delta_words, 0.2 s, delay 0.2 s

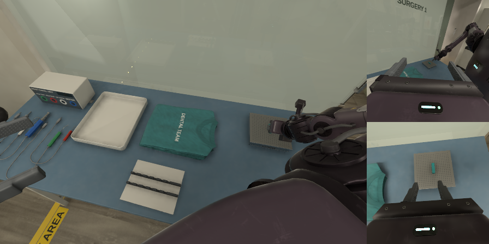R 383 590 431, 14 80 59, 97 0 -22, 51. L -240 239 141, 80 7 60, 60 -7 -80, 110. Base. Camera 1608, 0 78 62, 100 0 0

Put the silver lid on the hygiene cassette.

R left 3 up 5 near 6 tipaway 0 L away 1
